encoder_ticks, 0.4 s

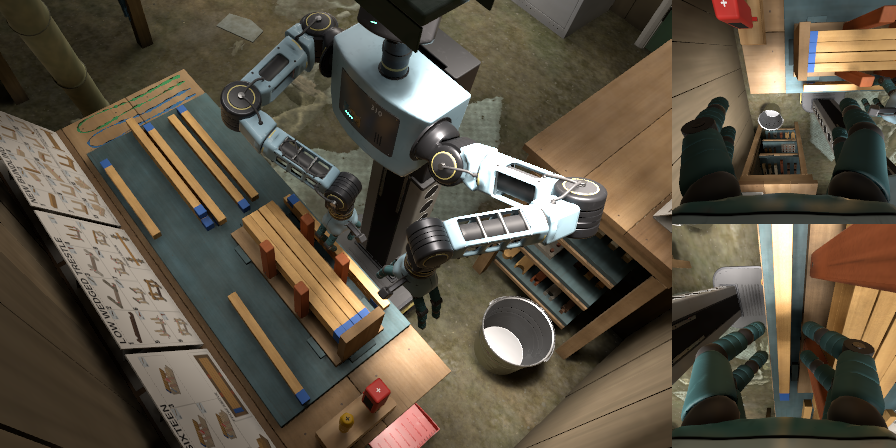R joints 87 -5 -104 103 84 -78 110, 271 104 139, 0 -1 -100, 100 -2 0, 38, tips 19 -27 131, 19 27 131, -19 27 131, -19 -27 131. L joints 27 115 -10 123 -61 93 -67, 332 381 372, 0 0 -100, -5 -100 0, 112, tips 19 66 131, 19 -66 131, -19 -66 131, -19 66 131. Torso joints 804. Base. Camera 764 591 1414, -35 -35 -87, -77 64 5
3033,1993,865,3223,2998,1164,3302,38,19,-27,131,19,27,131,-19,27,131,-19,-27,131,2353,3353,1937,3445,1348,3109,1281,112,19,66,131,19,-66,131,-19,-66,131,-19,66,131,804,0,0,2048

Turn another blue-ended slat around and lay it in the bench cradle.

3000,1982,813,3195,2958,1209,3300,38,19,-27,131,19,27,131,-19,27,131,-19,-27,131,2354,3353,1935,3445,1348,3108,1281,112,19,66,131,19,-66,131,-19,-66,131,-19,66,131,804,0,0,2048
